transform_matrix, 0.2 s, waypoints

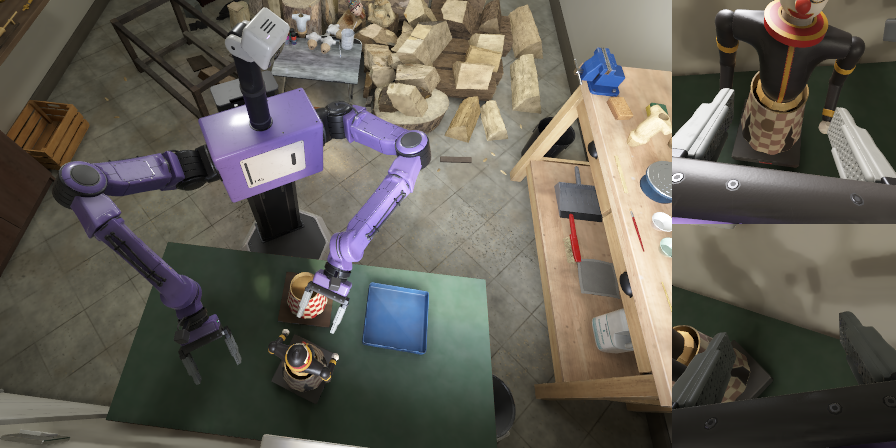R 620 -337 301, 86 4 -51, 2 -100 -4, 94. L 615 -64 315, 56 -64 -53, -76 -65 0, 85. Base. Camera 802 -124 1277, -39 20 -90, 41 91 3
right matrix: 0.514 0.023 0.857 0.620 -0.023 -0.999 0.040 -0.337 0.857 -0.040 -0.513 0.301; gripper: 0.094
left matrix: 0.345 -0.756 0.556 0.615 -0.403 -0.655 -0.640 -0.064 0.848 -0.003 -0.531 0.315; gripper: 0.085
base: 0.000 0.000 0.000

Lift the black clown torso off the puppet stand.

right matrix: 0.558 -0.031 0.829 0.608 -0.023 -0.999 -0.021 -0.348 0.829 -0.007 -0.559 0.284
left matrix: 0.345 -0.756 0.556 0.615 -0.403 -0.655 -0.639 -0.064 0.848 -0.004 -0.531 0.315
